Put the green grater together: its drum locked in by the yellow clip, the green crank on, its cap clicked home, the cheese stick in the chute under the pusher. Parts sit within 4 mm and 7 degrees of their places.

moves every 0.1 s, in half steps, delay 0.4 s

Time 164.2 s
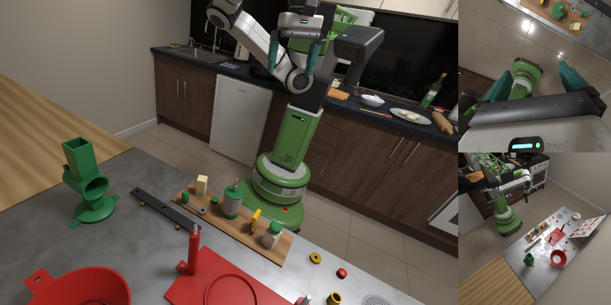C534 R543531400507600494400506493094e495504467

hold
B500497500
B501489500
B501479500
B502469500
B502461500
B502453500
B503447500
B504443500
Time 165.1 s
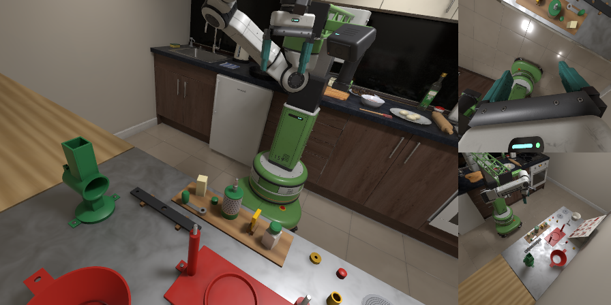C534 R537531403507600494400506493094e491504469

B504442500
B503442501
B503444501
B503448500
B502454500
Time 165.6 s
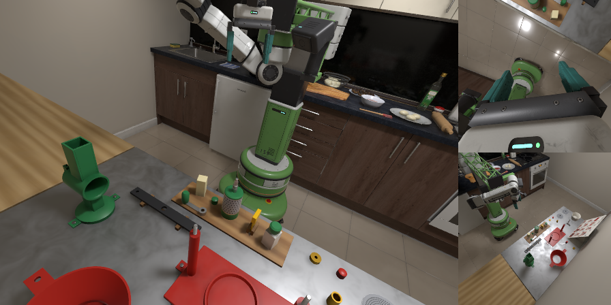C534 R510531419507600494400506493094e462504485

B502462500
B502472500
R501500498 B501482500
hold
hold
